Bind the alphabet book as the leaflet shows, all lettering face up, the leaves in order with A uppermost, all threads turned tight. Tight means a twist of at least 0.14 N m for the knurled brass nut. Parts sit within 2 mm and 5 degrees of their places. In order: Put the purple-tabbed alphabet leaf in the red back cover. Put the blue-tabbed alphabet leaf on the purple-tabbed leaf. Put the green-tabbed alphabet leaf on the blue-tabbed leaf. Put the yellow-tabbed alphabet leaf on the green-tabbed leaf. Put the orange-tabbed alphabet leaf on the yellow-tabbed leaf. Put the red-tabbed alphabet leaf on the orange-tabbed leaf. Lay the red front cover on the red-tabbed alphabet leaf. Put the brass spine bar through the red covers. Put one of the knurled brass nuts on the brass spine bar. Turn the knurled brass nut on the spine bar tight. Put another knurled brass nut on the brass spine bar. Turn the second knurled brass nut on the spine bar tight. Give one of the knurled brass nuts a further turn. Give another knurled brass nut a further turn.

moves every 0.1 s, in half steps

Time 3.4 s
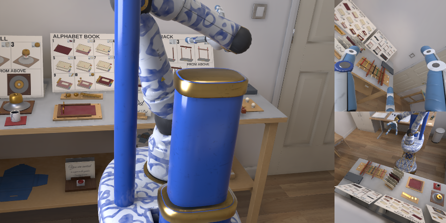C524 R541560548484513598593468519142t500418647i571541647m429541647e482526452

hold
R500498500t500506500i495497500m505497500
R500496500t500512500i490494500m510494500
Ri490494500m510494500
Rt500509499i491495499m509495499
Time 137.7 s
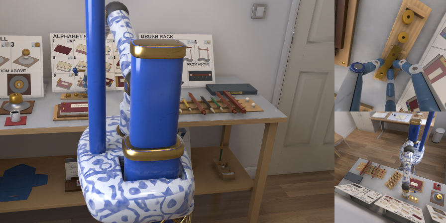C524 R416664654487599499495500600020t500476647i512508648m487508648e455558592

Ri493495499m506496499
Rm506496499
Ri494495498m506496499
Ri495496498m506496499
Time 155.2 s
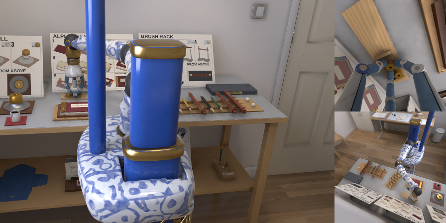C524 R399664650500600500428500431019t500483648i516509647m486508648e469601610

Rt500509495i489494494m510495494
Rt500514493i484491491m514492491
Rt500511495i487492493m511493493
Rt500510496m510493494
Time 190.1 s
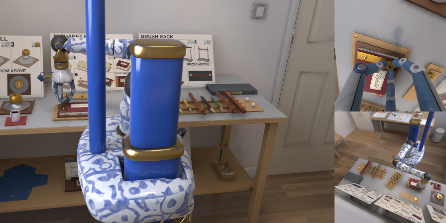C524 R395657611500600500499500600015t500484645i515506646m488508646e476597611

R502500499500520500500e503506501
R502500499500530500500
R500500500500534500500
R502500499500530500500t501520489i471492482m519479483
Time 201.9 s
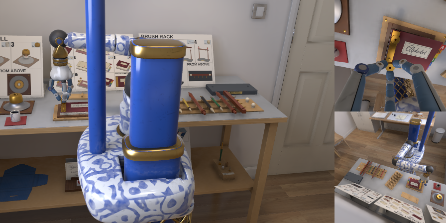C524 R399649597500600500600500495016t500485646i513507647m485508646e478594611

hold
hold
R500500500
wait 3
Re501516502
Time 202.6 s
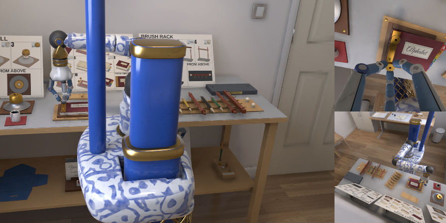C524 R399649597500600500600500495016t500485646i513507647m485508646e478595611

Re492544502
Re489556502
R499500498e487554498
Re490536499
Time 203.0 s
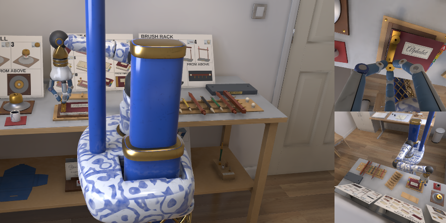C524 R399650597500600500600500495016t500485646i513507647m485508646e476605611

hold
hold
hold
hold
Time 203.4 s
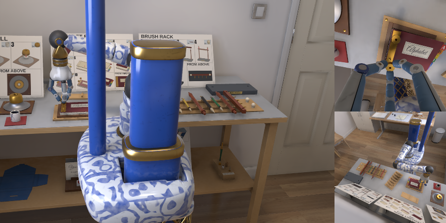C524 R399649597500600500600500495016t500485646i513507647m485508646e475606611

R500510500
R500518500e505494504
R500520500e508484502
R500516500e508486502
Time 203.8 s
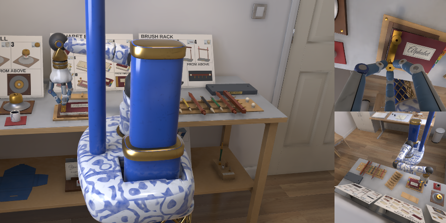C524 R399652597500600500600500495016t500485646i513507647m485508646e476605611

R500514500e505492501
R502512499e507488500
R502512499e507486500
R500510500e507488500
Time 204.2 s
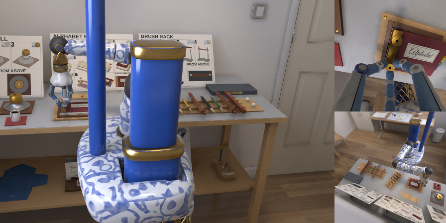C524 R399655596500600500600500495016t500485646i513507647m485508646e477603611

R500508500e500494500
R500510500500508500500
R500510500500544500500
R500508500500586500500e500504500
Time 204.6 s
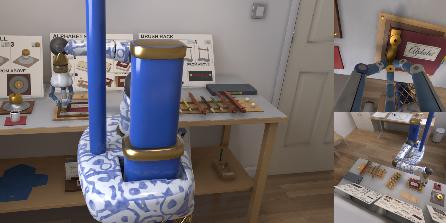C524 R399656596500600500598500482016t500485645i513507646m485509646e478601611

R499508503501608502500e500506500
R501508502501612502500e504498500
R500506500500612500500e500498500
R502500499500612500500i483493491m516491491
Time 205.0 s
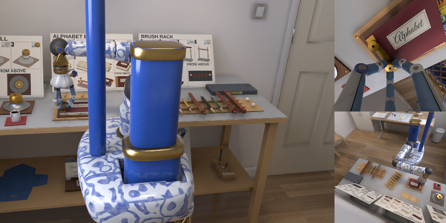C524 R399657597500600500564500423016t500484646i513506646m485508646e478601611

R500502500501610502500e500494500
R502500499501610502500
R502500499499610503500e504496500
R500500500500610500500e500498500
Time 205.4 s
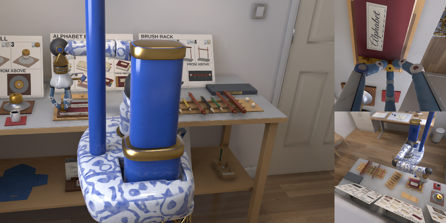C524 R399657596500600500477500403016t500484646i513507646m485508646e478599611

R500500500500610500500
R500502500500610500500e497492499
R502502499501612502500e500500500
R500500500501612502500
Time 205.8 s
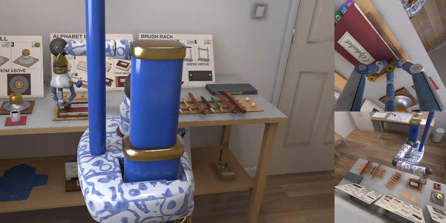C524 R399657596500600500413500450016t500484646i513507646m485508646e478598611

R500500500501610502500e502490499
R500502500500610500500
R500500500498610501500e500496500
R500500500501610502500
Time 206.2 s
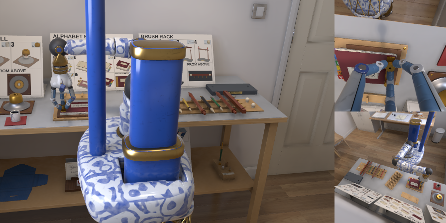C524 R398657596500600500404500529016t500484646i513507646m485508646e478595611

R501502502501610502500e502490499
R501502502501610502500e502494499
R501500502500610500500
R503502501500612500500e502490499
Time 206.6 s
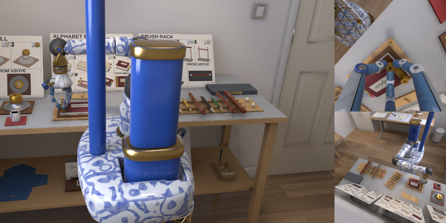C524 R398657596500600500456500590016t500484646i513507646m486508646e478593610

R502502499501612502500m515490491
R500502500501610502500e502490499
R501502502501610502500
R503502501501610502500e503488498
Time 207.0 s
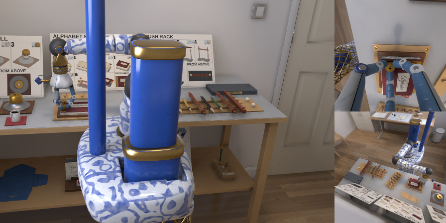C524 R398657597500600500535500594016t500484646i513507646m485508646e478590610

R503502501501610502500e502494499
R503502501498604501500t500509496i487495494m511492494
R502502499498566501500t500503498i495498498m504497498
Rt500499500i500501500m499500500
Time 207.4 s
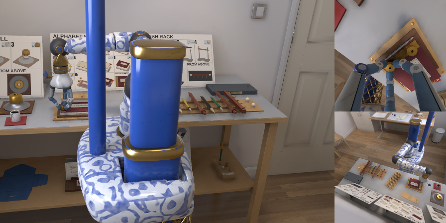C524 R398657597500600499585500552016t500484646i514507646m485508646e478588610

R500498500t500499500i501501500m499501500
R500496500500492500500t500498500i501501500m498501500
R500498500502454499500t500498500i502501500m498501500e501508502
R502498499500412500500t500497500i503502500m497502500e499518503
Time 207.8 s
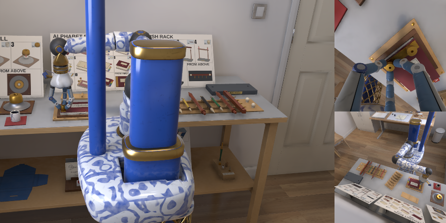C524 R399657597500600500580500560021t500481646i516508647m483509646e478588610

R499500498499392498500m498501500
R499498498499390498500e499514503
R499498498499390498500t500499500i502502500m499501500e499516503
R500500500500388500500t500499500e502520503
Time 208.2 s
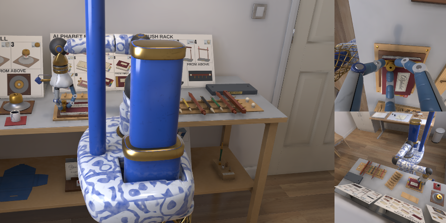C524 R398657596500600499512501599026t500479646i518510647m481510646e478591610

R500500500500388500500
R502500499499390498500t500499500e501510502
R502500499499390498500e498512501
R500500500499390498500e498512501
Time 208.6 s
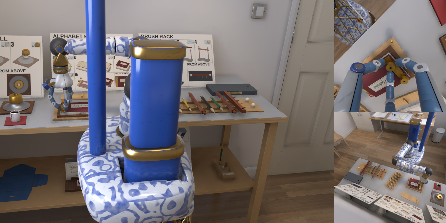C524 R399657596500600499435500576029t500478646i519511647m481511646e478594611

R500500500502390499500e498510501
R500500500500390500500e498512501
R500500500499390498500e498512501
R500500500499390498500e498510501
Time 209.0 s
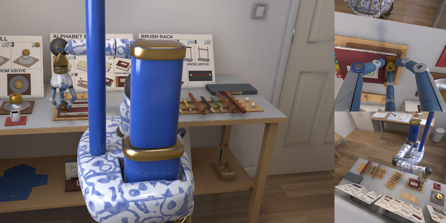C524 R399657596500600500400500505029t500478646i519511647m481511646e478597611

R500500500499390498500e496508500
R503500501500390500500e503508501
R502500499500390500500e503510501
R500498500502390499500e496508500
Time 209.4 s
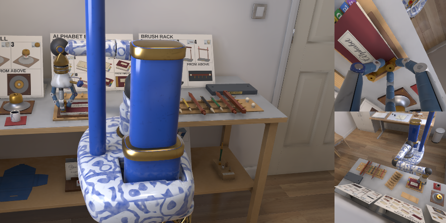C524 R399657596500600499421499439029t500478646i519511647m481511646e478598611

R498498501502388499500
R500500500499390498500e500504500
R502500499499390498500e500510500
R500498500500390500500e500508500
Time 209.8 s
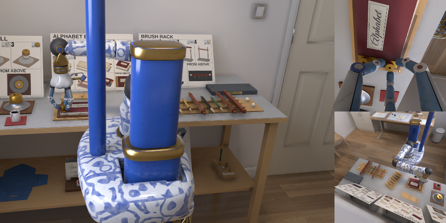C524 R399657596500600499501499400029t500478646i519511647m481511646e478600611

R501500502502390499500e500504500
R501502502501390497500e496508500
R498500501499388498500
R497500499500388500500t500502500i497498499m502499500e503506501
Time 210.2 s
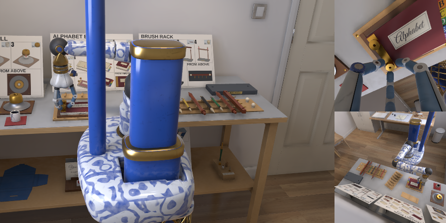C524 R399657597500600500574499433029t500478646i519511647m481511646e478601611

R500500500500390500500t500504500i495497499m504498500e503510501
R500498500499398498500t500504500
R500498500500436500500t500504500i496498500m504498500e500500500
R500500500500476500500t500504500i497498500m504498500
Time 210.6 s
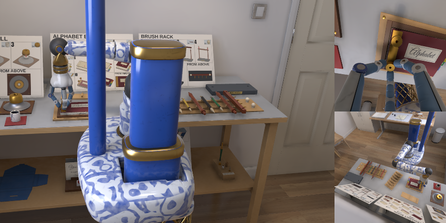C524 R399657597500600500600500492021t500481646i516509646m484509646e478601611

Rt500504500i501500500m504498500
Rt500502499i497499499m503498499
Rt500506497i491495496m509495495
Rt500508496i488493494m512493493
R500500500500508500500t500508496
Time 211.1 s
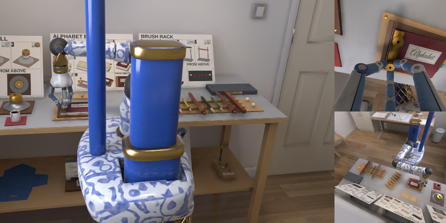C524 R399657597500600500600500496017t500484646i514508646m486508646e478602611

R500500500500546500500m511494494e500498500
R500500500501586502500e500500500
R500500500501606502500t500509496i488494494m511493494
R501500502501610502500t500510495i486493492m513492492e500498500
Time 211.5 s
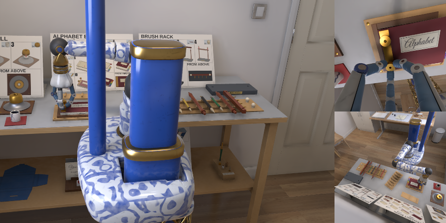C524 R399657597500600500584500446017t500484646i514508646m486509646e478601611

R501500502500612500500t500511494i485492491m514491491
R503500501500612500500i485492491m515491491e497496499
R502498499501610502500
R502498499501610502500e504494500
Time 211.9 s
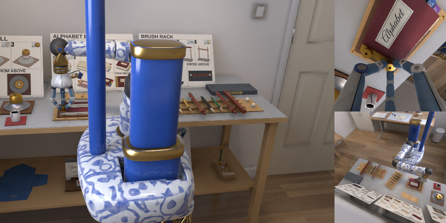C524 R399657597500600500518500402016t500484646i514507646m486508646e478600611

R502498499501612502500e497496499
R500498500500612500500
R500500500498610501500e497492499
R502500499499610503500e504498500
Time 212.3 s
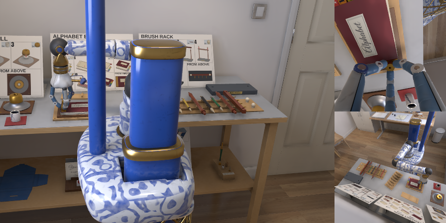C524 R399657597500600500440500420016t500484646i513507645m486508646e478598611

R502498499501612502500e504496500
R502498499500612500500
R500500500500610500500e497490499
R500500500501610502500e500494500
